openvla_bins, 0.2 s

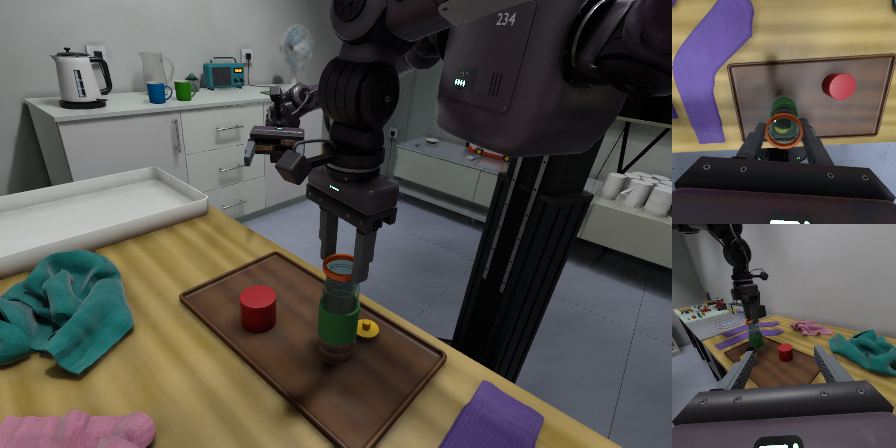R -123 -123 728, 2 58 -81, -100 -5 -6, 85. L 10 48 483, -7 88 46, -64 -39 66, 52. Base. Camera 427, 7 -89 -46

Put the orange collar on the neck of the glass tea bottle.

128 128 128 128 128 128 197 128 128 128 128 128 128 98 128 128 128
